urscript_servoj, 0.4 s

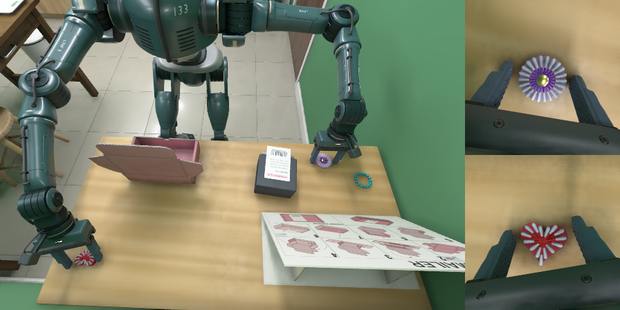R joints 84 12 -104 31 97 -46 4, 747 -179 17, 51 12 -85, 25 -97 1, 69. L joints 109 89 -123 93 88 -65 5, 411 540 14, 21 1 -98, 0 -100 -1, 70. Torso joints 266. Base. Camera 758 225 670, -48 -1 -88, -3 100 1
servoj([1.4700, 0.2153, -1.8101, 0.5344, 1.6912, -0.7994, 0.0779]) # right
rq_move(95) # right
servoj([1.9007, 1.5488, -2.1381, 1.6177, 1.5436, -1.1270, 0.0786]) # left
rq_move(93) # left
set_torso([0.266])
set_base([0.000, 0.000, 0.0000])

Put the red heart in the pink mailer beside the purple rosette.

servoj([1.4689, 0.2154, -1.8088, 0.5345, 1.6904, -0.7974, 0.0748]) # right
rq_move(109) # right
servoj([1.8983, 1.5475, -2.1390, 1.6159, 1.5455, -1.1246, 0.0798]) # left
rq_move(107) # left
